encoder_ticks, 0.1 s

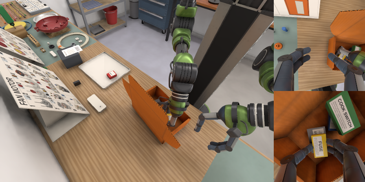R joints -37 3 93 2 -56 166, 473 54 841, 9 -8 -99, -68 -74 0, 30, tips 0 -23 145, 12 24 147, -12 25 146. L joints 16 -5 117 54 -101 77, 490 205 956, 41 -16 -90, -10 -99 13, 46, tips 0 32 145, 12 -31 147, -12 -32 147. Torso joints 692. Base. Camera 751 143 1391, -41 -43 -80, -74 68 1
1632,2085,3110,2071,1409,3938,30,0,-23,145,12,24,147,-12,25,146,2225,1989,3376,2666,903,2928,46,0,32,145,12,-31,147,-12,-32,147,692,0,0,2048

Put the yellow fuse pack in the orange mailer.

1632,2084,3109,2072,1411,3938,15,0,-10,141,12,10,143,-12,15,144,2224,1989,3376,2666,903,2928,46,0,32,145,12,-31,147,-12,-32,147,692,0,0,2048
